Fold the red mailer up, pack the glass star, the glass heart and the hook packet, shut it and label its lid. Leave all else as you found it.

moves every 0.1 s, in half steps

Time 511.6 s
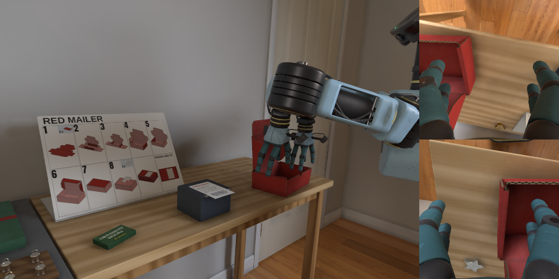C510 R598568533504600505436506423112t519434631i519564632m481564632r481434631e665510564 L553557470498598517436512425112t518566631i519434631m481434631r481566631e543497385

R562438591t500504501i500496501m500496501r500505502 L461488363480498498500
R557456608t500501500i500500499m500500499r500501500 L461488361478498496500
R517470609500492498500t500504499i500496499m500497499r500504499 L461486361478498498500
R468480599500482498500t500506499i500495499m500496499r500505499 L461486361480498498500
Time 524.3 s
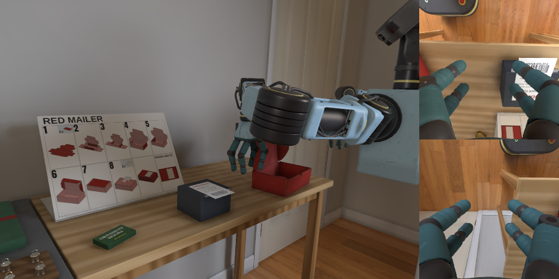C510 R644553555500600500425499434048t519468631i519532631m481531631r481468631e719510544 L527553453501600500425500434059t519538631i519462631m481462631r481538631e527509378

B536530427
B534528432
B529524441
B522519454
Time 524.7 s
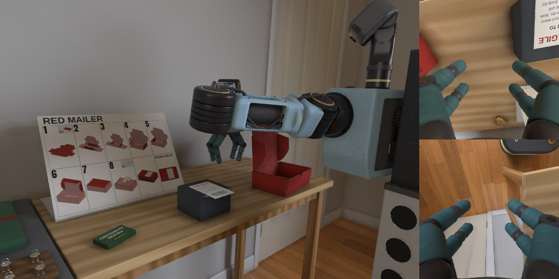C510 R648553556500600500413500450048t519468631i519532631m481531631r481468631e720510531 L514553479501600499413500450059t519538631i519462631m481462631r481538631e500509405

B514513469
B506506486
hold
hold
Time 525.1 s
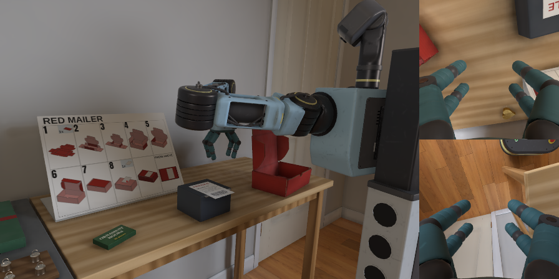C510 R650553556500600500411500455048t519468631i519532631m481531631r481468631e720510526 L512553486501600499411500455059t519538631i519462631m481462631r481538631e493509413

hold
hold
hold
hold
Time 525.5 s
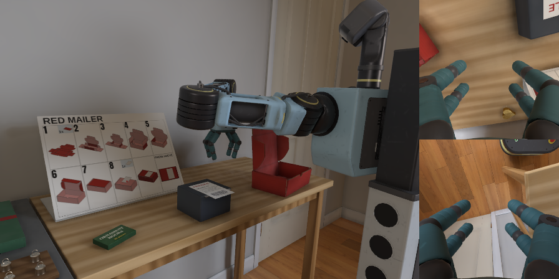C510 R650553556500600500411499455048t519468631i519532631m481531631r481468631e720510527 L512553486501600499411500455059t519538631i519462631m481462631r481538631e493509413

hold
L477502534500500502500
L452504572498500504500
L430506604498498504500
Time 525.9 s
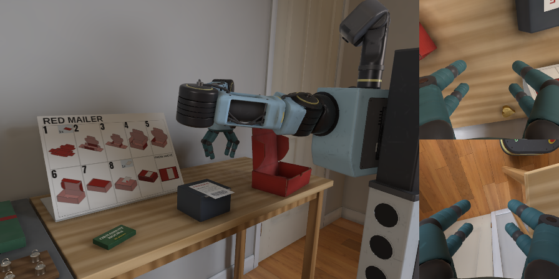C510 R650553556499600500411500455048t519468631i519532631m481531631r481468631e720510527 L509553490500600499411500455059t519538631i519462631m481462631r481538631e492507417

L423508615498498506500
L423508615500498506500e497466607
L423506615501500508500
L423504615501500508500
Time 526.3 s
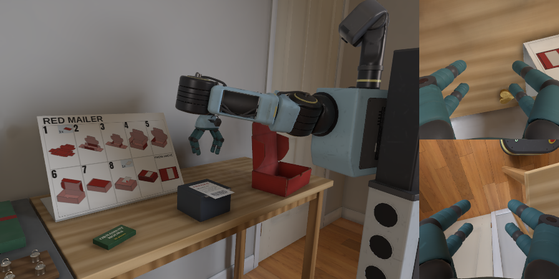C510 R650553556500600500411500455048t519468631i519532631m481531631r481468631e720511527 L496555509498600497411497454060t519538631i519462631m481462631r481538631e491502434

L421506613501498508500
L416514609501498508500
L410524600501498508500
L404544576
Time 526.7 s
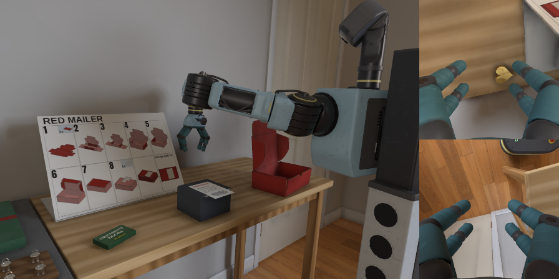C510 R650553556500600500411500455048t519468631i519532631m481531631r481468631e720511527 L483557527496600495412494453060t519538631i519462631m481462631r481538631e494500453

L404564554502500506500
L422592524e516538551
L444606504
L469586494
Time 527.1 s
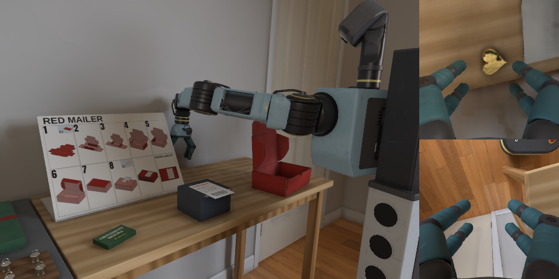C510 R650553556500600500411499455048t519468631i519532631m481531631r481468631e720511527 L469570534494600495412493453060t519538631i519462631m481462631r481538631e497506464

hold
hold
hold
hold
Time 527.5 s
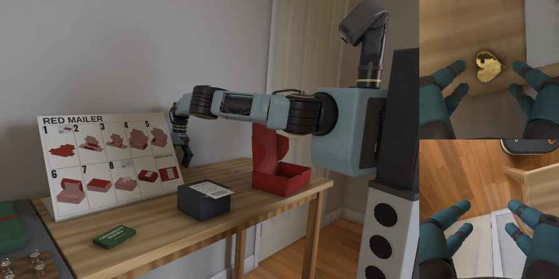C510 R650553556499600500411499455048t519468631i519532631m481531631r481468631e720511527 L467576533493600496412492453060t519538631i519462631m481462631r481538631e497509464

L502514498
L502526498500502500500
L502538498
L502540498
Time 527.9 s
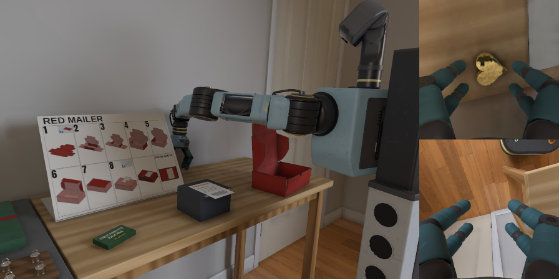C510 R650553556500600500411499455048t519468631i519532631m481531631r481468631e720511527 L468579533493600496412492454060t519538631i519462631m481462631r481538631e497510464

L502532498
L502522498
hold
hold
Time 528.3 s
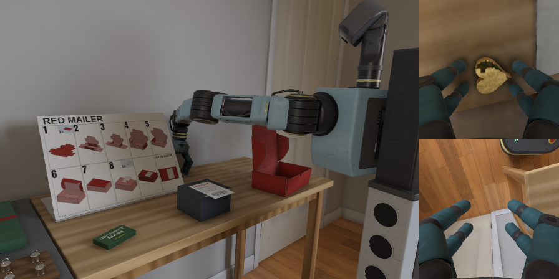C510 R650553556500600500411499455048t519468631i519532631m481531631r481468631e720511527 L468584533493600496411492454060t519538631i519462631m481462631r481538631e497512465

hold
L500500498t500495500i500505500m500505500r500495500
hold
Lt500495500m500505500
Lt500495500i500505500m500505500r500495500
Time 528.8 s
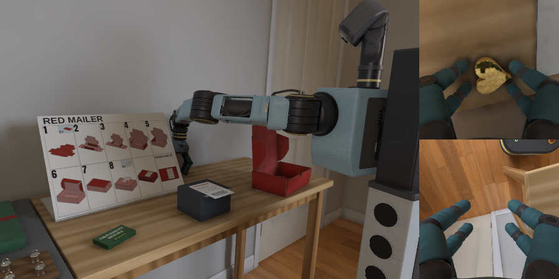C510 R650553556499600500411499455048t519468631i519532631m481531631r481468631e720511527 L468584533493600496411492454052t519534631i519466631m481466631r481534631e497512465

Lt500495500i500505500m500505500r500495500
Lt500495500i500505500m500505500r500495500
Lt500495500i500505500m500505500r500495500
Lt500495500i500505500m500505500r500495500
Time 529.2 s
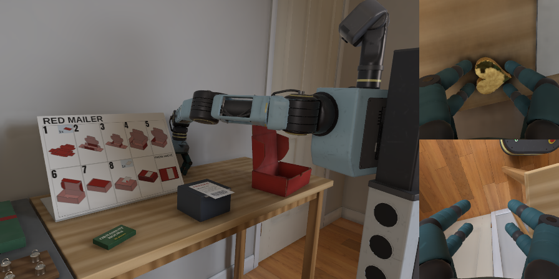C510 R650553556500600500411499455048t519468631i519532631m481531631r481468631e720511527 L467584533493600496411492454041t519527631i519471631m481472631r481528631e497512465

Lt500495500i500506500m500505500r500495500
Lt500495500i500506500m500506500r500494500
Lt500495500i500506500m500506500r500494500
Lt500495500i500506500m500501500r500499500
Lt500496499i500508498m500508498r500492498
Lt500492497i500515495m500515495r500485495
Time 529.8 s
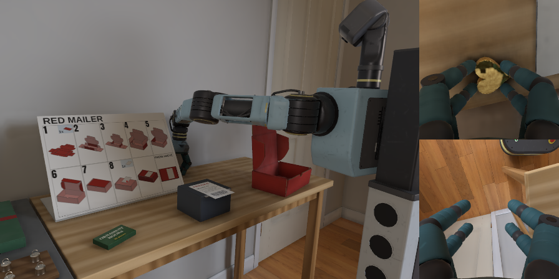C510 R650553556500600500411499455048t519468631i519532631m481531631r481468631e720511527 L467584533493600496411492454030t519522631i519476632m481476631r481524632e497512465

Lt500492497m500516495r500484495
hold
Lm500514496
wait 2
L506458502
L512416503
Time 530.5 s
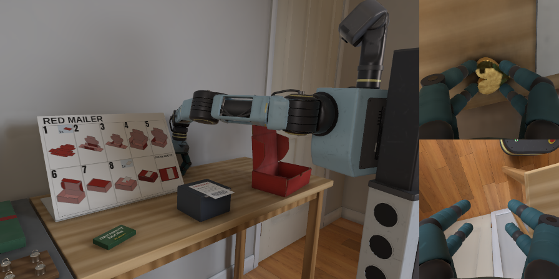C510 R650553556500600500411499455048t519468631i519532631m481531631r481468631e720511527 L468583533493600496411492454027t519521631i519477631m481477631r481523631e497512465

L526384500t500492497i500514495m500515495r500484494e495448486
L542378493t500491496i500516494m500517494r500482493e494444474
L563392479t500490496i500518493m500519493r500480492e491444461
L579408464t499490497i500519493r500479493e486456447
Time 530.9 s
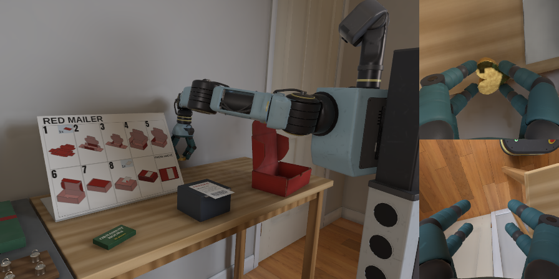C510 R650553556500600500411499455048t519468631i519532631m481531631r481468631e720510527 L473565533493600497412492454026t519520630i519477631m481478631r481523631e496503460

L587434439e480470427
L588454417500500498500r500479492e477484412
L582472399500500496500i500517494r500481493
L578484391502500494500t500493498i500509497m500509497r500491497
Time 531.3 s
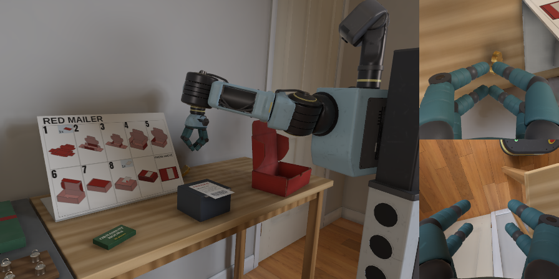C510 R650553556499600500411499455048t519468631i519532631m481531631r481468631e720511527 L487556522492600498411492454001t518511627i519494625m481493626r481506625e492500446

L498500502500500500500t500503504i500493506m500494505r500506506
Lt500503504i500493507
Lt500502504i500494506m500496505r500504505
Lt500497501i500500502m500500502r500499502
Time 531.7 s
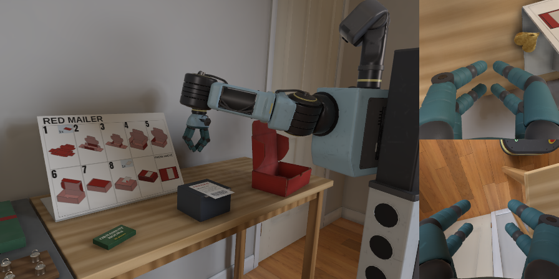C510 R650553556500600500411499455048t519468631i519532631m481531631r481468631e720510527 L487556522493600497411492454007t518513631i519489631m481488630r481511631e492500447

Lt500495500i500504500m500503501r500496500
Lt500494500i500505500m500505500r500495500
Lt500499500i500499500m500501500r500499500
L506524500t500502500m500499500r500503500
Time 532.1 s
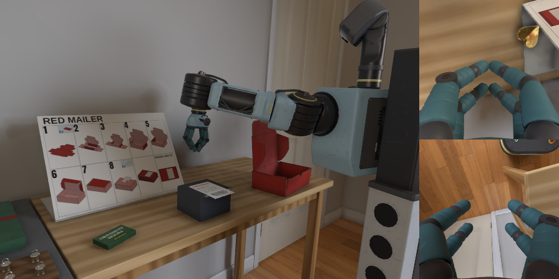C510 R650553556499600500411499455048t519468631i519532631m481531631r481468631e720510527 L487556522492600498411492454000t518507631i519492631m481492631r481507631e492500447

L514554499502498498500i500498500m500499500r500503500e498510502
L522582496502498496500t500513500i500488500m500488500r500514500
L526594494502498494500t500516501i500485501m500485501r500516501
L526600496502498494500t500512500i500488500m500487500r500513500
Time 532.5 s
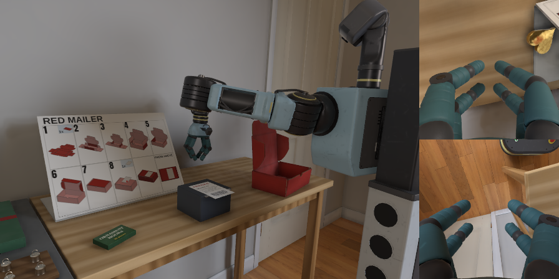C510 R650553556500600500411499455048t519468631i519532631m481531631r481468631e720510527 L489565522493600498412493453012t518515631i519486631m481486631r481514631e492503447

L526600496502498494500t500518500i500481500m500481500r500518500
L522578496t500525499i500474499m500474499r500526499
L514546497t500533499i500466499m500466499r500533499
hold
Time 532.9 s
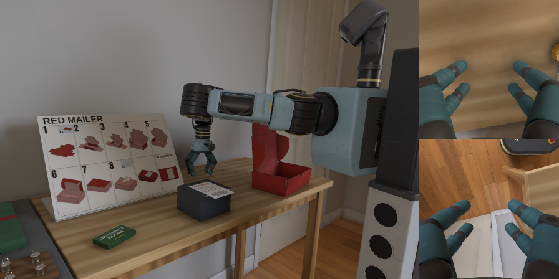C510 R650553556500600500411499455048t519468631i519532631m481531631r481468631e720510527 L493580522497600498412496452070t518544632i519458632m481458632r481542632e492508448

Li500484499r500516499
hold
hold
Lt500501500i500498500m500498500r500502500
Lt500508498i500491498m500491498r500509498
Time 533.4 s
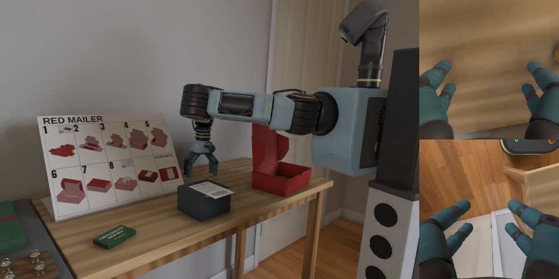C510 R650553556500600500411499455048t519468631i519532631m481531631r481468631e720510527 L493581522497600498412496453099t518558631i519443631m481442631r481557631e492508448

Lt500521493i500478493m500479493r500522493
Lt500528488i500469486m500469486r500531486
Lt500526485i500470483m500471483r500530483
Lt500518488
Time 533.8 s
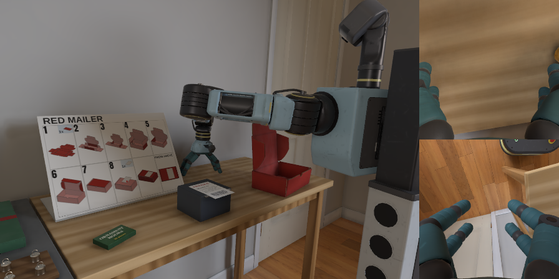C510 R650553556500600500411499455048t519468631i519532631m481531631r481468631e720510527 L493581522497600498412496452112t518585620i519416621m481415621r481584621e492508448

Lm500490492
hold
hold
L481510491
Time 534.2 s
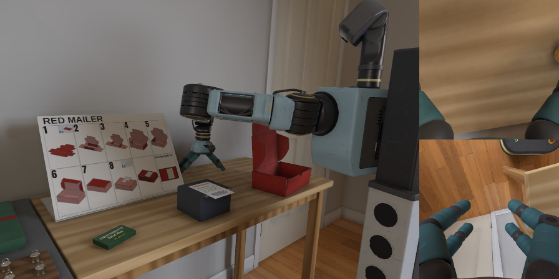C510 R650553556500600500411499455048t519468631i519532631m481531631r481468631e720510527 L493581522497600498412496452112t518594613i519406613m481406613r481594613e492508448

L463520483500498502500
L444524474e497504486
L435520467
L437512467500500502500
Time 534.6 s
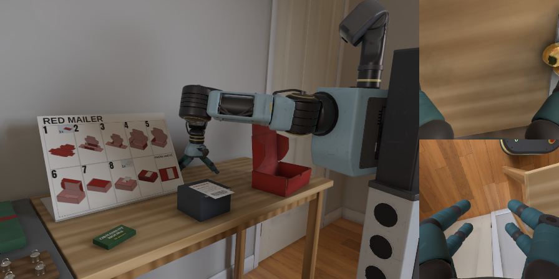C510 R650553556499600500411499455048t519468631i519532631m481531631r481468631e720510527 L487584519496600498412496452112t518594613i519406613m481405613r481594613e491509446

L445508468
L460506473
L474506480
L485508487500500500500
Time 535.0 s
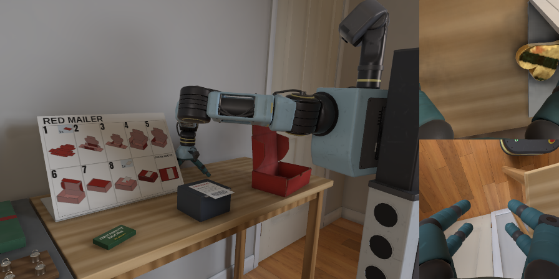C510 R650553556500600500411499455048t519468631i519532631m481531631r481468631e720510527 L478586515496600498412496452112t518594613i519406613m481405613r481594613e491510442

L494512494500500498500
L500514496
L504512498502500498500
hold
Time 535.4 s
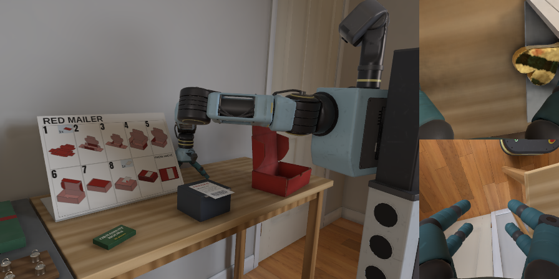C510 R650553556500600500411499455048t519468631i519532631m481531631r481468631e720510527 L477588514497600498412496452112t518594613i519406613m481405613r481594613e491511442

hold
hold
L508500495
L513500493
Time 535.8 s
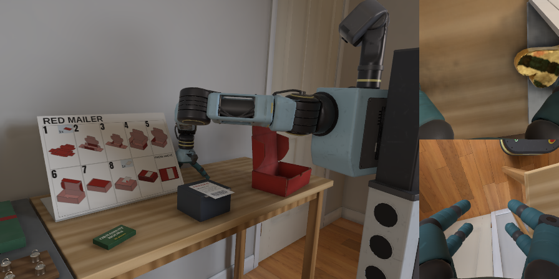C510 R650553556500600500411499455048t519468631i519532631m481531631r481468631e720510527 L478588513497600499412497452112t518594613i519406613m481405613r481594613e491511442

L521500492
L528498498
L539498505
L547498512500500498500
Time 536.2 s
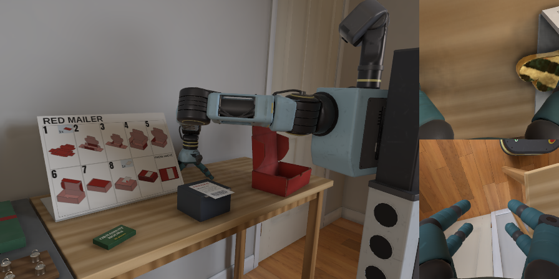C510 R650553556500600500411499455048t519468631i519532631m481531631r481468631e720510527 L483588514497600499412497452112t518594613i519406613m481405613r481594613e490511441

L556500518
L560500521502500496500
L564500523e504496524
L566500525504500496500e504496526
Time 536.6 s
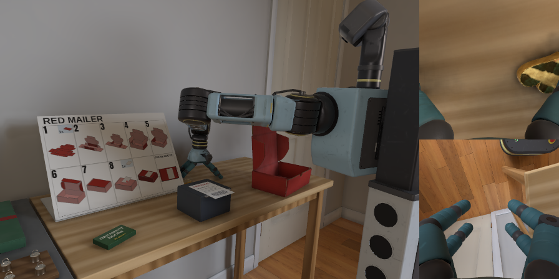C510 R650553556500600500411499455048t519468631i519532631m481531631r481468631e720510527 L491588517498600499412498452112t518594613i519406613m481405613r481594613e491511444

L564500523e507492532
L558500521t501500500e507494532
L548498518e506496528
L537498513500500498500e503502518
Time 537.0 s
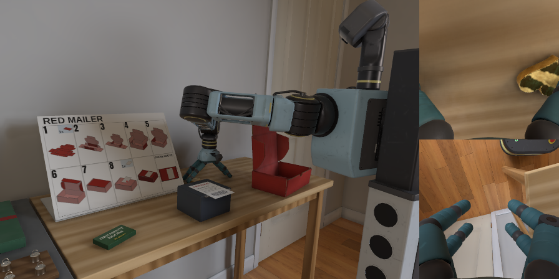C510 R650553556500600500411499455048t519468631i519532631m481531631r481468631e720511527 L501589521499600500412499452112t519595613i519406613m481405613r481594613e492509448

Le503500514
L510500501
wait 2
Lt499500500
hold
L498492498
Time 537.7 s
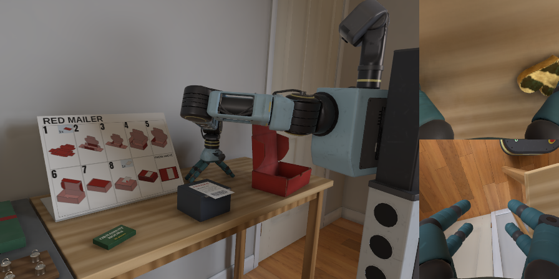C510 R650553556500600500411499455048t519468631i519532631m481531631r481468631e720511527 L503589522500600500412500452112t519595613i519406613m481405613r481595612e492509450

L494480496
L492458497
L492432501
L494428502
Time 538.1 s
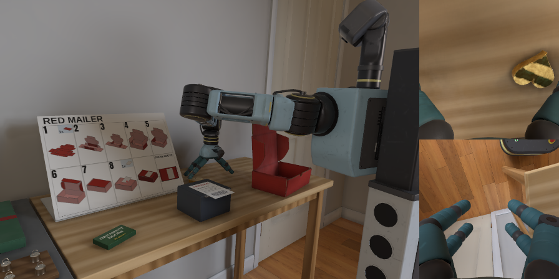C510 R650553556500600500411499455048t519468631i519532631m481531631r481468631e720511527 L502585521500600500412500452112t518595613i519406613m481405613r481595612e492508448

L498448502
hold
hold
hold
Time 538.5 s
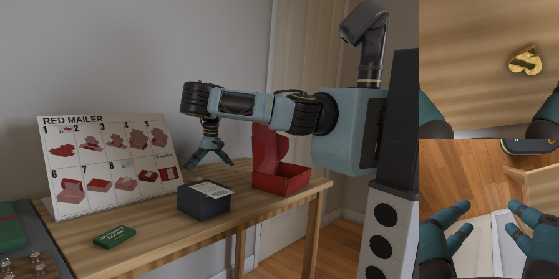C510 R650553556500600500411499455048t519468631i519532631m481531631r481468631e720511527 L502577522500600500412500452112t518595613i519406613m481405613r481595612e492506447

hold
Lt500498501i500501501m500502501r500498501
Lt500492507i500507506m500508507r500492507
Lt500482513i500517513m500518513r500482513
Lt500476515i500524516m500524516r500476515
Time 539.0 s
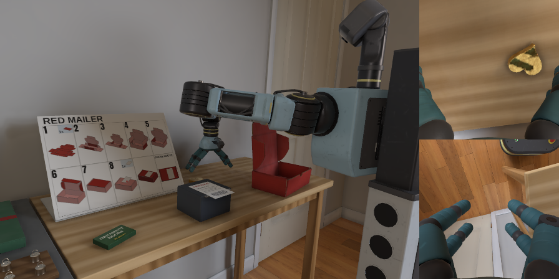C510 R650553556500600500411499455048t519468631i519532631m481531631r481468631e720511527 L502577522500600500412500452112t518583622i519415620m481415621r481585621e492506447

Lt500479512i500523513m500522513r500478513
Lm500515508
hold
hold
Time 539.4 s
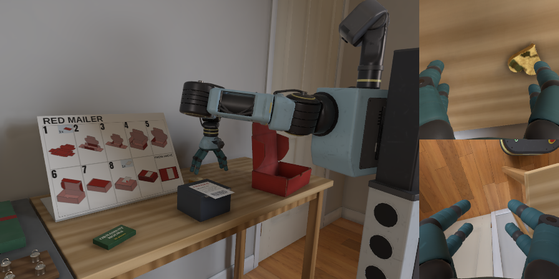C510 R650553556500600500411499455048t519468631i519532631m481531631r481468631e720511527 L502577522500600500412500452112t518567631i519433630m481432631r481567630e492506447

hold
L491498491500470500500t500494500i500506500m500506500r500494500
L483498485500438500500t500489500i500512500m500512500r500489500
L474498480500412500500t500488500i500513500r500488500
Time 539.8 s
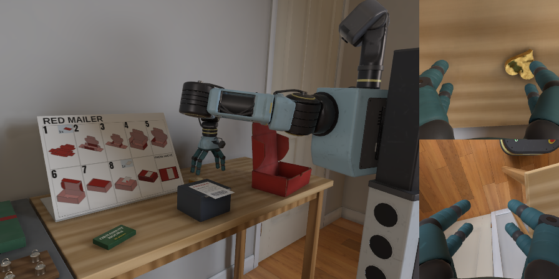C510 R650553556499600500411499455048t519468631i519532631m481531631r481468631e720511527 L500577521500600500423500436102t518559631i519441631m481441632r481560631e491506446

L472498478500404500500t500488500i500512500m500511500r500488500e496500478
L472498476500402500500t500488500i500512500m500511500r500489500e496498476
L472498476500402500500t500488500i500512500m500511500r500489500e498494478
L472498476500402500500t500488500i500512500m500511500r500489500
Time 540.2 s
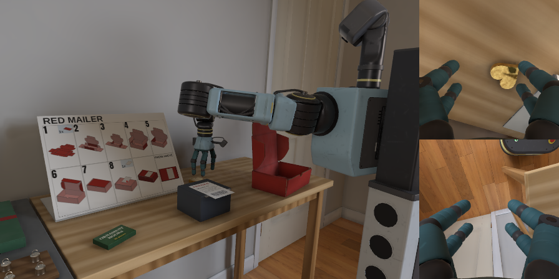C510 R650553556500600500411499455048t519468631i519532631m481531631r481468631e720510527 L496577517500600500469500405073t518544631i519455631m481453631r481547631e491506443

L472498476500402500500t500495500i500505500m500511500r500490500
L472498478500402500500t500495500i500505500m500504500r500496500
L474498478500408500500i500503500m500504500r500495500
L481498483500434500500i500504500m500502500
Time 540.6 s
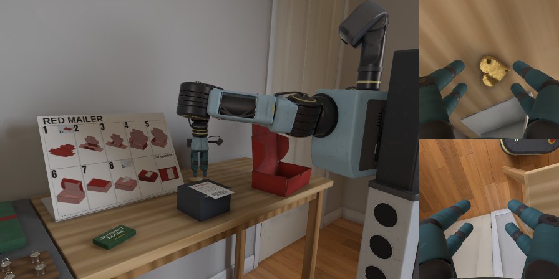C510 R650553556500600500411499455048t519468631i519532631m481531631r481468631e720511527 L491576514500600500522500402062t518538631i519460631m481460631r481540631e491507439

L489498491500464500500t500493499i500511499m500510499r500489499
L498500496t500498500i500504500m500503500r500497500
Lt500501500i500499500m500500499r500501500
Lm500497500r500504500
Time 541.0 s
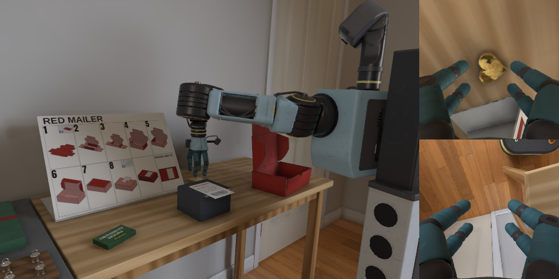C510 R650553556500600500411499455048t519468631i519532631m481531631r481468631e720511527 L490576513500600500532500405056t518536631i519465631m481464631r481536631e490507438

hold
L500506498
L498520496
L498532494
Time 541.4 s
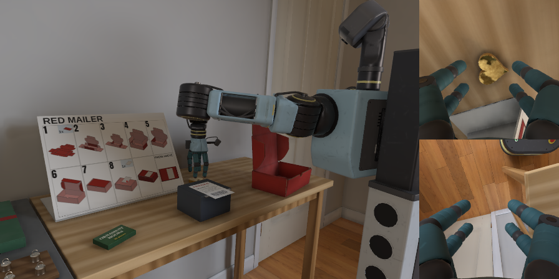C510 R650553556500600500411499455048t519468631i519532631m481531631r481468631e720511527 L490578513500600500532500405059t518538631i519462631m481462631r481538631e490507438

L498540496
L500536498
L500528498
L502516498
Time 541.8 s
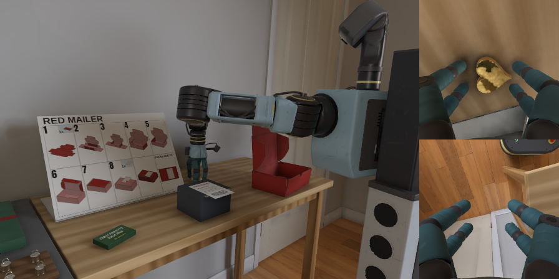C510 R650553556500600500411499455048t519468631i519532631m481531631r481468631e720511527 L490584513500600500532500405059t518538631i519462631m481462631r481538631e490509439

hold
hold
hold
Lt500495500i500505500m500505500r500495500
hold
